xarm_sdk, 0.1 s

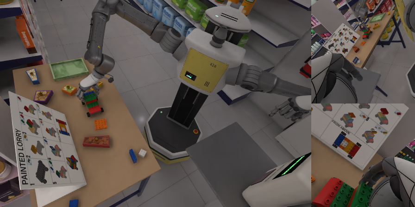R 506 -476 85, 3 1 -100, 87 -50 2, 57, tips 13 14 134, 26 87 135, 7 88 134, -11 47 60. L 268 399 378, 0 0 -100, -42 91 0, 55, tips 11 -2 134, 16 -100 136, 7 -47 80, -11 -44 71. Base. Camera 923 55 867, -60 -20 -77, -49 86 16
right.set_servo_cartesian([506.0, -476.1, 84.7, 178.9, -1.1, 60.2])
right.set_gripper_position(468)
right.move_thumb(12.7, 14.2, 133.6)
right.move_index(26.0, 87.3, 135.1)
right.move_middle(7.0, 87.8, 134.2)
right.move_ring(-10.8, 46.9, 60.2)
left.set_servo_cartesian([268.5, 399.2, 377.8, 179.8, 0.1, -155.1])
left.set_gripper_position(451)
left.move_thumb(10.6, -2.0, 133.8)
left.move_index(16.2, -99.7, 135.5)
left.move_middle(6.6, -46.7, 80.2)
left.move_ring(-11.1, -43.8, 71.3)
base.move(0.0, 0.0, 0.0)

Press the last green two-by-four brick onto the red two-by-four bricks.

right.set_servo_cartesian([503.4, -478.1, 78.5, 179.6, -0.9, 60.2])
right.set_gripper_position(353)
right.move_thumb(13.7, 24.2, 132.6)
right.move_index(25.0, 82.3, 135.1)
right.move_middle(7.0, 82.8, 134.2)
left.set_servo_cartesian([270.2, 398.0, 378.3, 179.7, 0.1, -155.1])
left.set_gripper_position(450)
left.move_thumb(10.2, -2.7, 133.8)
left.move_middle(6.6, -46.7, 80.3)
left.move_ring(-11.1, -44.1, 70.5)
base.move(-0.1, 0.1, 0.0)
